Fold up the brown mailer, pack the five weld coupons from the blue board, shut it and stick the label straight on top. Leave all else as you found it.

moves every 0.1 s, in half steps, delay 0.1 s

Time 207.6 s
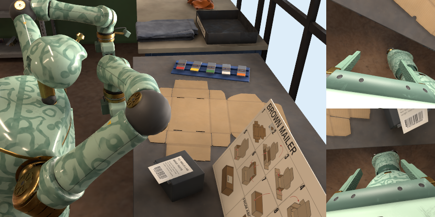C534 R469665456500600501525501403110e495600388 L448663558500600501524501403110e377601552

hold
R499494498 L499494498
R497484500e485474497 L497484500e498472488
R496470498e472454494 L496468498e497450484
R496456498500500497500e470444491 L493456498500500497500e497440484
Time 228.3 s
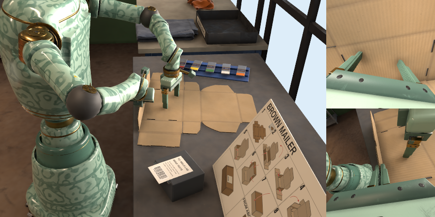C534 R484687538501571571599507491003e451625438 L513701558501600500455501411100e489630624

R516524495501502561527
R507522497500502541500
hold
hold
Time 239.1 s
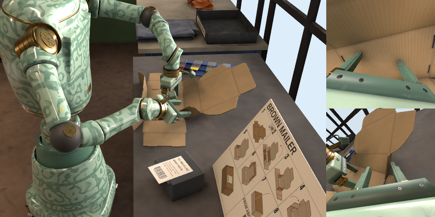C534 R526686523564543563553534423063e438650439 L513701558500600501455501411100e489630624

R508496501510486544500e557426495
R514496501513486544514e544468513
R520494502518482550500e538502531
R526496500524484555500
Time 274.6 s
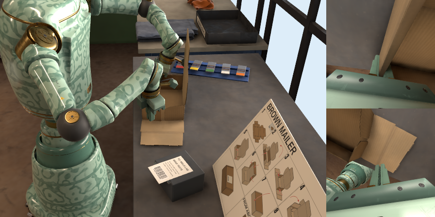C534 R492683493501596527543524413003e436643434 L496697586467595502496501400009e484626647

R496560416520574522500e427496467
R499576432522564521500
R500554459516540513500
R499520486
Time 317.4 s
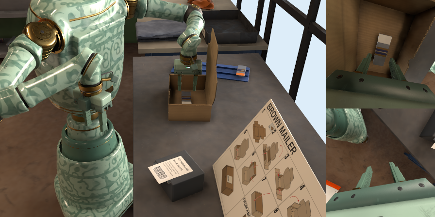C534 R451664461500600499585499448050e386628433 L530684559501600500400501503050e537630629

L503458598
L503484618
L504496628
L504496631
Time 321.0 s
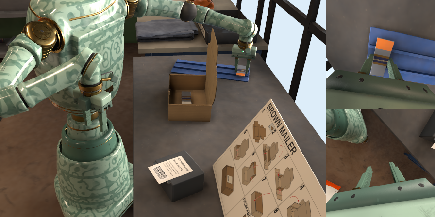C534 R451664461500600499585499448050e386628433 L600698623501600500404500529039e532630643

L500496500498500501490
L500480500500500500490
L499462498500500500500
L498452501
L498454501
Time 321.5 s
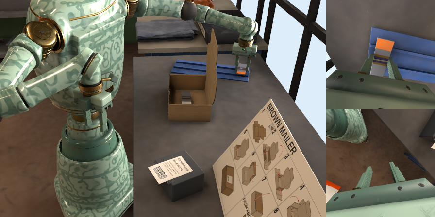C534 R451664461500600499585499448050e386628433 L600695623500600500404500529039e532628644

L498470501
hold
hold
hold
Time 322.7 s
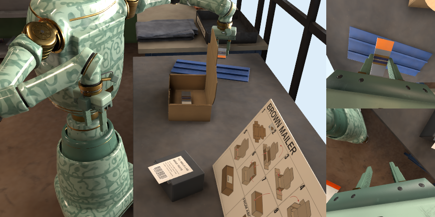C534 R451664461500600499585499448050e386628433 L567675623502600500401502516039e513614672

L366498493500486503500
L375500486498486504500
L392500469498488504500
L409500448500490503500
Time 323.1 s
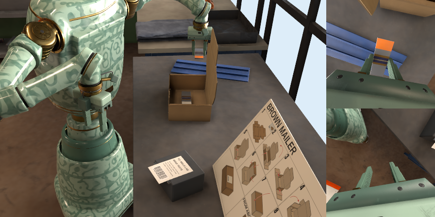C534 R451664461500600499585499448050e386628433 L544675621501600500400501507039e504610679

L434500425
L454502406500496503500
L472502386
L485502373e600546398
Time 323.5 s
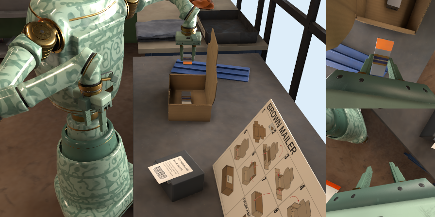C534 R451664461500600499585499448050e386628433 L531675603500600500400500503039e510613674

L492500367
L494502366
L493512374
L495528386
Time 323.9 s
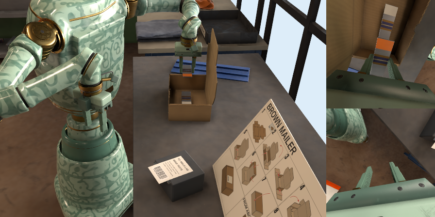C534 R451664461500600499585499448050e387628433 L530677572500600501400500503039e533624643

L496554410
L495578434
L497576464
L498560488499500498511
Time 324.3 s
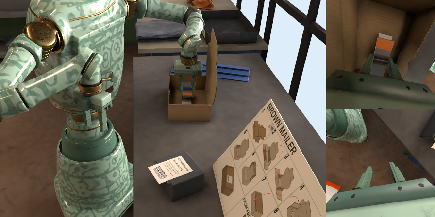C534 R451664461500600499585499448050e387628433 L529691557500600501400500503039e536634628

L500534500
L500512503
hold
L498494501
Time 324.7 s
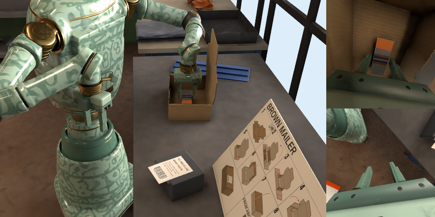C534 R451664461500600499585499448050e386628433 L529695556501600500400501503050e535636628

L499458506
L500420510
L500404513
L499408514
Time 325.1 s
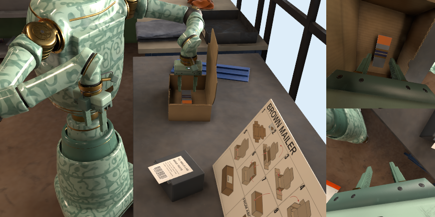C534 R451664461500600499585499448050e386628433 L529682558501600500400501503050e537628629

L500440510
hold
hold
hold
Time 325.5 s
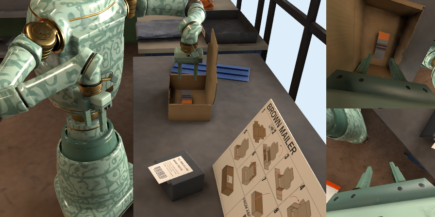C534 R451664461500600499585499448050e386628433 L530674559501600500400501503050e538623630

L498498501 B500500501
B495500510
B486499526
B477497543
B471496555
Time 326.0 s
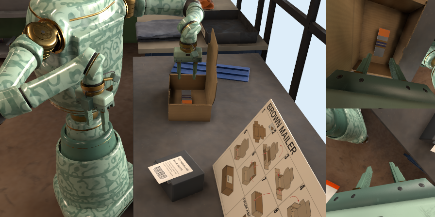C534 R453664463500600499587499451050e389628434 L528675564500600500400500499050e533623636

B467495562
B467495563
B469495559
B475497546
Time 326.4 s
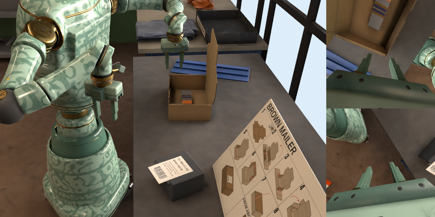C534 R458664479501600499595499469050e404628437 L512674592500600500402500479050e501623665

B483498531
hold
hold
R510500500 L508496501500502497500 B500500500
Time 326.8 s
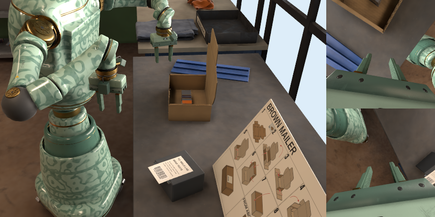C534 R459664485501600499597499476050e407628438 L505674602501600500404501472050e492623672

R549494512504496492500 L541468513492514481500
R593490525505492483500 L577440525484528461500
R618488531506490479500 L598428529482536453500
R623488531506490479500e587546543 L595430528485534453500
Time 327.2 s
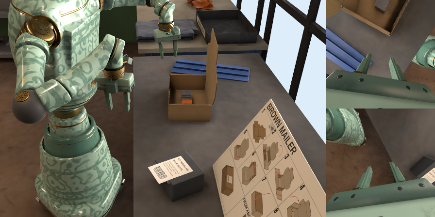C534 R473663488508600502598493480050e420633443 L516666605518598492403517485050e487622679

R622486530506490479500e584546550 L559454519490522469500
R619486529508490478500e579546557 L519482508
R622488530508490478500e575546563
R621488528508490478500e572542573
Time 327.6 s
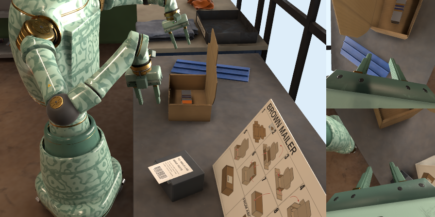C534 R499660494521597509597480486050e437642454 L527658608533593483406533497050e484622683

R622486530507490477500e571538581
R612486527505492478500e563532580
R571492517503494485500e540520555
R525496505
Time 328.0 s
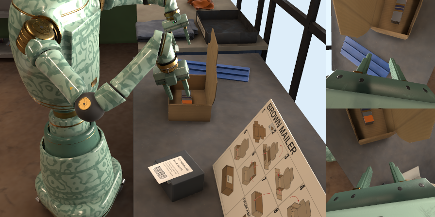C534 R521658499532594515595469491050e449647467 L527658608533593483406533497050e484622683

hold
hold
L500500500
hold
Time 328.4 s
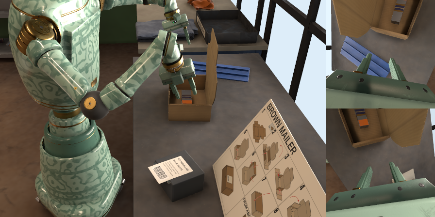C534 R524658500534593516594467492050e450649470 L527658608533593483406533497050e484622683

hold
R499498498 L497500500
hold
hold
hold
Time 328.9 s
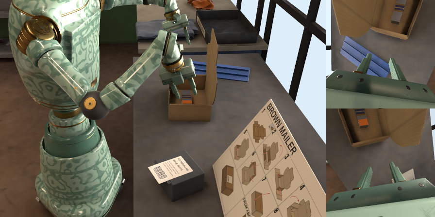C534 R524658500534593516594467492050e450649470 L527658608533593483406533497050e484622683

L524456488479508509507
L551412474458516518513
L562396465451520522500
L564396458449518523500
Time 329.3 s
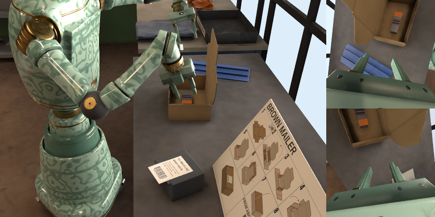C534 R524658500534593516594466492050e450649470 L533647604523590464403524498063e484621683

L565408447451514525500
L564422435453510525500
L563436423458506524500
L558454419462502520503
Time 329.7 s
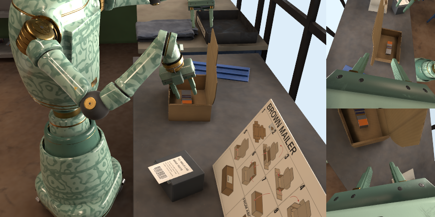C534 R524658500534593515594466492050e450649470 L547629593502574433400506503063e493619671

L534490428477500513500
L511524437
L499540444
L495540450499498498460
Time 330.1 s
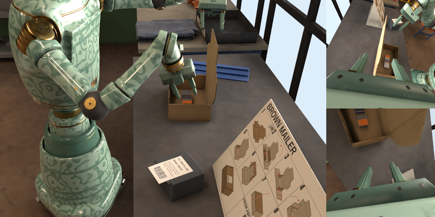C534 R524658500534593516594467492050e450649470 L554629578496565424400498503066e499620657

L498526468499500498460
L498508488499500498460
L498500501500500500463
hold
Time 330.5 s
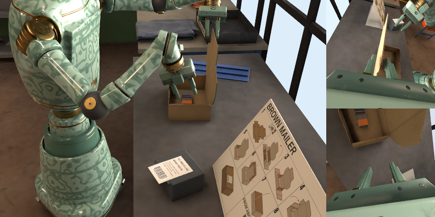C534 R524658500534593516594467492050e450649470 L553634572496564423400498503012e500623653

hold
L496500501501500494500
L481502502499500467500
L466504502498500437500
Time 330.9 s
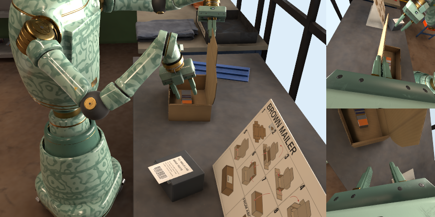C534 R524658500534593516594467492050e450649470 L552634573503564423400508503002e498625657

L458510503497500423500
L464512503496500419500
L476516502496502419500
L480520501497502420500
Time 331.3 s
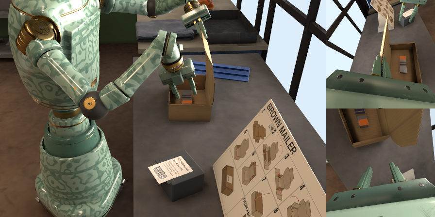C534 R524658500534593516594467492050e450649470 L545635573538551423421562502002e489637671

L483522501495502421500
L484524500495502421500
L488524502497500423500
L491526502497500423500
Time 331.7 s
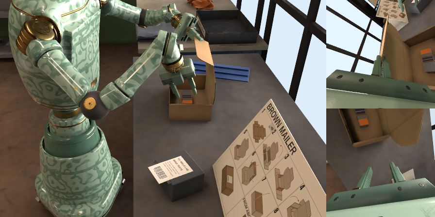C534 R524658500534593516594467492050e450649470 L542639573558523422463593501002e479649675

L497524500497500423500
L500526500495500421500
L504524502495498421500
L507524502494498420500
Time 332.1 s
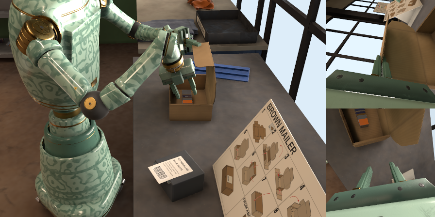C534 R524658500534593516594467492050e450649470 L542645573560487421520598500002e467664673

L511520501494498420500
L508518501494498430528e499530444
L500500500496498488500
L493486501499498550519
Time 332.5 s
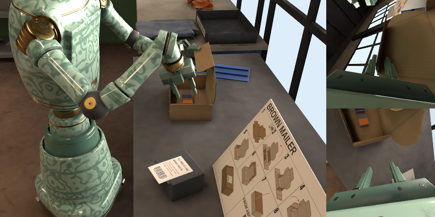C534 R524658500534593516594466492050e450649470 L544649573546459421566575499031e463672664

L488476502502500581500
R506498501503502497478 L488476504503502586500
R551498502517506483500 L476474525503502580500
R595500503532512466475 L462474549503500570497
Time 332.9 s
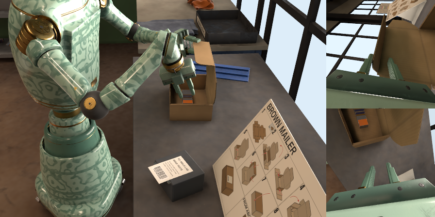C534 R526657500537591518593465490028e450649470 L541644574561490421515599499042e465666672

R616502503540516460500 L462480567499492562500
R617502501538516458495 L471492575495482558490e476458556
R599516507526512469500 L490506570491470556500e477486529
R574530515513508481500 L508518563490460554491e490504503
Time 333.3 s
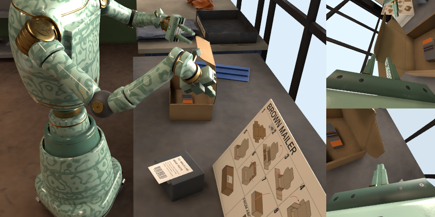C534 R549659501560572535580448470000e453656482 L534641588567517427470595495029e463653687

R542522510 L517522559489456556500
R514508504501502494500 L520524559489454556490
R500498500 L520524559489454556500
L521526555492458553500
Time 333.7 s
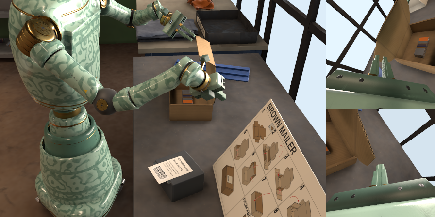C534 R557663503565567537576445466000e456657487 L538646602575544450437571469010e464652687

L545534533502476540500
R500500500 L566542508510496525490
L576548495514508517500
L573548492513510513500
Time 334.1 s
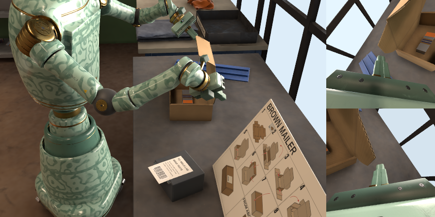C534 R557663503565567536576444466000e455657487 L548654606568561459427558464000e470651683

L561544486508506506500
L546540481504502502500e520522455
L526524487
L509508495
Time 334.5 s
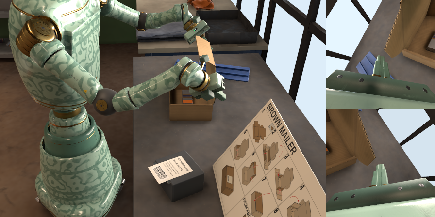C534 R557663503565567536576444466000e455657487 L560663603562567459422555470000e477654673

hold
hold
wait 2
L500498500
L500496500
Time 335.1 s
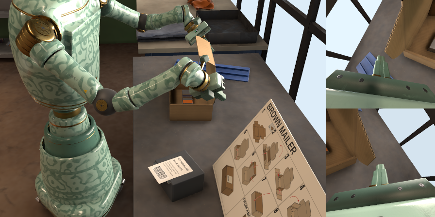C534 R557663503565567536576444466000e455657487 L560663603563566460422556470000e477654673

hold
hold
hold
R504498515 L498498491
R504498527500498500500 L496500485500498500500
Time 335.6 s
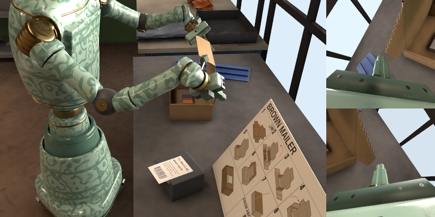C534 R557663503565567536576444466000e455657487 L560663603563566460422556470000e478654672

R496500527 L487500484
R482502520 L479502486
R470502514 L470502488
R466504512 L466504489
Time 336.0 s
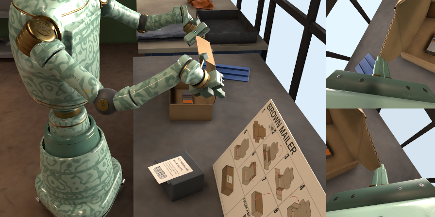C534 R556663508565567537576444467000e455658489 L558663600564566460423556470000e478655671

R463506517 L461506483
R461508524 L458508480
R458510531e474532509 L457510473
R459510536e474530513 L458510467
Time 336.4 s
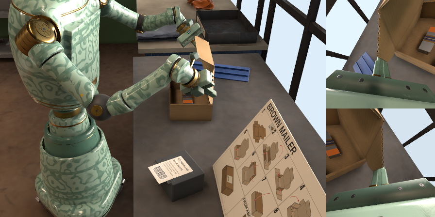C534 R548663510565566536576444466000e450663488 L550664599564566461423556469000e475656673

R463506540 L461506462
R470502542 L467498460500500503527
R481500534 L492482465501500517500
R490500523 L517466473504504530540
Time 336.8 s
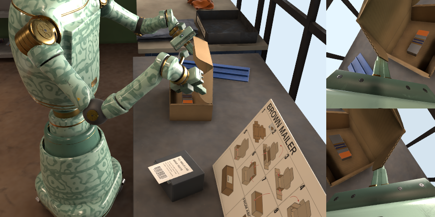C534 R541665517565567536576444466000e445669490 L542665591564566461423556469005e475658670

R494500518 L529458479515518534524
R494500515 L530460480526532533513
R494498515 L523464481533542528500e566428439
R494496515 L510474481532550520500e549440440
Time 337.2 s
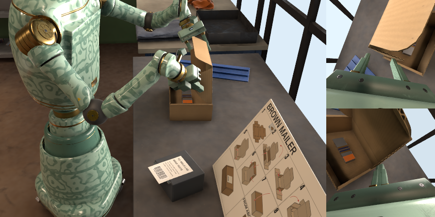C534 R539665521565567536576444466000e445670492 L548658587542583463409539484058e490646660

R493496513 L502482480528554516500e537448444
R493496513 L498488481526558513500e530454445
R493500511 L494492479523560510500
R491502508 L488494479519560508497
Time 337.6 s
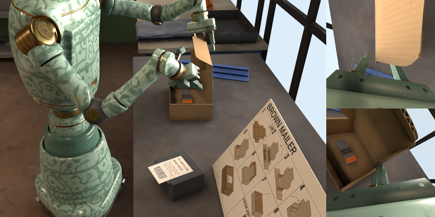C534 R538664524565567536576444466000e445670493 L549654583514595473409523534058e500633645

R490506503 L478500482512558506500
R488510502 L470506486508554504500
R486522501 L462510492504534502500
R484534503 L456512497
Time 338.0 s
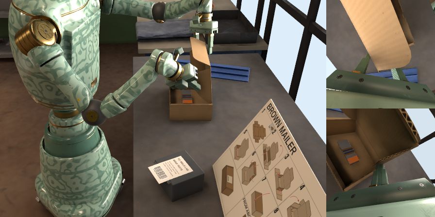C534 R537666524565567536576444466000e443671493 L545654580501598479427515567055e501630640

R486542501 L449516500500502500497
R489546499e471522508 L444520501501500502510
R490544498e474520509 L445526506510500502500
R490538498e477516503 L449532510520500502516
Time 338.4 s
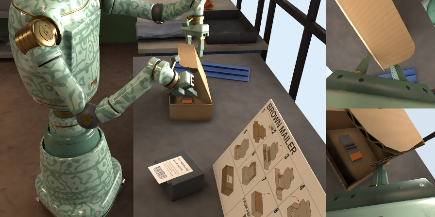C534 R534676524565567537576444466000e436677494 L534658579501598481431515571067e499633646

R489530496e477514500 L455536514525500503500
R481516492 L463534515525500503500
R452480479495498504500 L476522512517500502500
R421448463490496510500
